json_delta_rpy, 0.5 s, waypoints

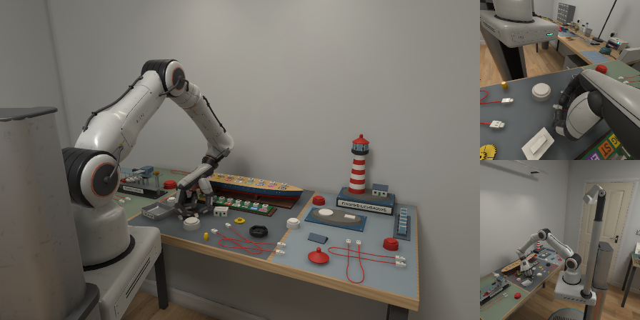R 484 -127 1, -37 -17 -91, -42 91 0, 3, tips 25 48 154, 25 85 156, 9 62 105, -14 57 94, -30 56 85. Base. Camera -574 -410 534, 95 11 -29, 11 -99 -2

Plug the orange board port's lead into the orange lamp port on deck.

{"arm": {"position": {"x": -2.1, "y": -0.8, "z": -5.0}, "rotation": {"roll": -0.4, "pitch": -0.2, "yaw": -0.2}, "grip": 0.03, "thumb": {"thumb_x": -0.8, "thumb_y": 0.1, "thumb_z": 1.5}, "index": {"index_x": -0.3, "index_y": 0.3, "index_z": 0.1}, "middle": {"middle_x": -0.6, "middle_y": 0.6, "middle_z": -0.7}, "ring": {"ring_x": 0.0, "ring_y": 0.0, "ring_z": -0.5}, "little": {"little_x": 0.6, "little_y": 0.4, "little_z": -0.3}}, "base": {"forward": -0.2, "left": -0.5, "turn_left": 0.0}}
